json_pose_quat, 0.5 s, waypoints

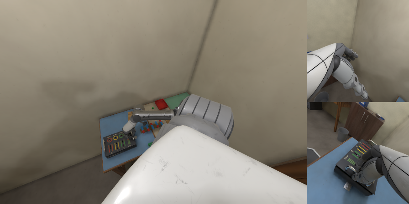R 417 -260 66, -10 4 -99, 42 91 0, 0, tips 16 37 135, 23 48 126, 6 47 123, -12 48 122. L 281 417 756, 50 -55 -67, -80 -60 -11, 104, tips 9 10 133, 25 -112 135, 7 -113 135, -11 -113 131. Base. Head -58 47. Camera 95 -66 823, 36 -57 -74, -84 -54 0
{"right": {"position": [0.417, -0.260, 0.066], "rotation": [0.055, -0.217, -0.974, -0.010], "gripper": 0.000, "thumb": [0.016, 0.037, 0.135], "index": [0.023, 0.048, 0.126], "middle": [0.006, 0.047, 0.123], "ring": [-0.012, 0.048, 0.122]}, "left": {"position": [0.281, 0.417, 0.756], "rotation": [0.137, 0.807, -0.429, 0.383], "gripper": 0.104, "thumb": [0.009, 0.010, 0.133], "index": [0.025, -0.112, 0.135], "middle": [0.007, -0.113, 0.135], "ring": [-0.011, -0.113, 0.131]}, "base": [0.000, 0.000, 0.000], "head": [-1.004, 0.828]}

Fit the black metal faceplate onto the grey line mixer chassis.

{"right": {"position": [0.416, -0.261, 0.057], "rotation": [0.054, -0.217, -0.975, -0.012], "thumb": [0.017, 0.043, 0.134], "index": [0.021, 0.041, 0.121], "middle": [0.004, 0.039, 0.116]}, "left": {"position": [0.281, 0.418, 0.756]}}
